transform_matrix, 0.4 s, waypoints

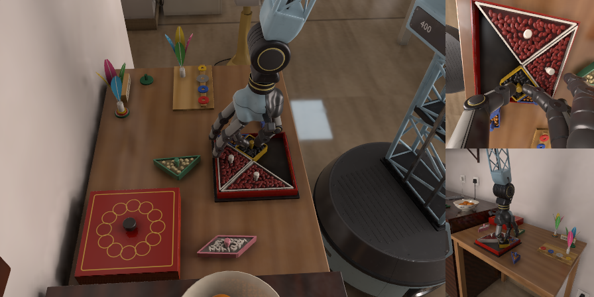R 618 -44 55, 7 -1 -100, 98 -19 7, 10, tips 0 -19 175, 30 94 176, 0 14 178, -30 94 177. Base. Camera 924 576 818, -23 -61 -76, -94 34 0
matrix: 0.194 0.979 0.067 0.618 0.981 -0.194 -0.008 -0.044 0.005 0.067 -0.998 0.055; gripper: 0.010; thumb: 0.000 -0.019 0.175; index: 0.030 0.094 0.176; middle: 0.000 0.014 0.178; ring: -0.030 0.094 0.177
base: 0.000 0.000 0.000

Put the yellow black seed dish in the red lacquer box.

matrix: 0.194 0.979 0.066 0.618 0.981 -0.194 -0.008 -0.045 0.005 0.067 -0.998 0.060; gripper: 0.033; thumb: 0.000 -0.032 0.175; index: 0.030 0.111 0.167; middle: 0.000 0.028 0.178; ring: -0.030 0.114 0.166
